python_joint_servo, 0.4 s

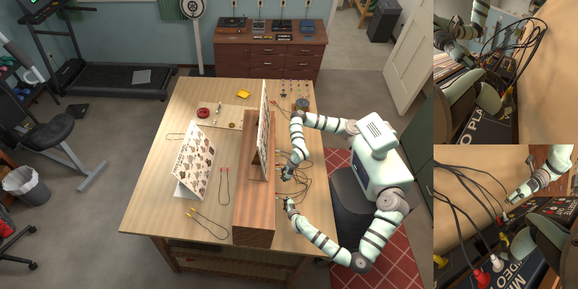R joints 103 47 -71 107 104 -98 19, 549 -59 161, 39 -50 -77, 18 86 -47, 2, tips 14 28 90, 16 47 92, 6 38 53. L joints 55 55 -48 101 130 -41 -72, 549 64 50, 34 -50 -79, 17 86 -48, 2, tips 15 -28 90, 18 -48 91, 5 -38 53. Torso joints 172. Base. Camera 891 751 1413, 1 -65 -76, -100 6 -6
right.servo_j([1.796, 0.823, -1.231, 1.862, 1.822, -1.717, 0.337])
right.gripper.move(0.002)
right.move_thumb(0.014, 0.028, 0.090)
right.move_index(0.016, 0.047, 0.092)
right.move_middle(0.006, 0.038, 0.053)
left.servo_j([0.961, 0.964, -0.829, 1.754, 2.273, -0.715, -1.263])
left.gripper.move(0.002)
left.move_thumb(0.015, -0.028, 0.090)
left.move_index(0.018, -0.048, 0.091)
left.move_middle(0.005, -0.038, 0.053)
torso.move(0.172)
base.move(0.000, 0.000, 0.000)

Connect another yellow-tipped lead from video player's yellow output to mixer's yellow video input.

right.servo_j([1.791, 0.823, -1.227, 1.860, 1.811, -1.711, 0.331])
right.gripper.move(0.000)
right.move_thumb(0.016, 0.032, 0.089)
right.move_index(0.016, 0.042, 0.089)
left.servo_j([0.997, 0.893, -0.825, 1.639, 2.290, -0.765, -1.286])
left.gripper.move(0.000)
left.move_thumb(0.016, -0.036, 0.087)
left.move_index(0.017, -0.040, 0.087)
